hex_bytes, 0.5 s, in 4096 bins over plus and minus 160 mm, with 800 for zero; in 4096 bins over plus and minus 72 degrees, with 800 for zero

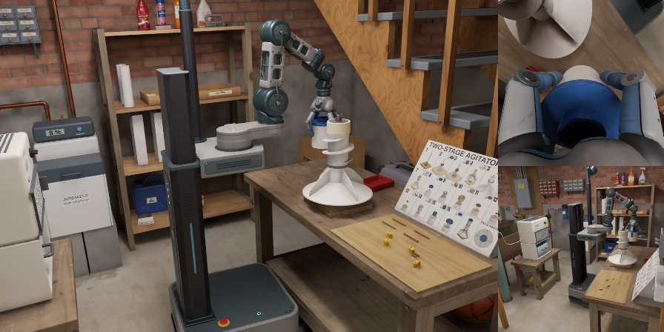R 308 460 1847, 0 100 -1, -37 0 93, 93, tips 0 -55 157, 56 0 158, 0 57 158, -56 0 157. Base. Camera 712, -1 31 95, 100 5 0

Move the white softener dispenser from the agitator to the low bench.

7DC9C4DA4800800800827800800800800800800800800800800800800800800800
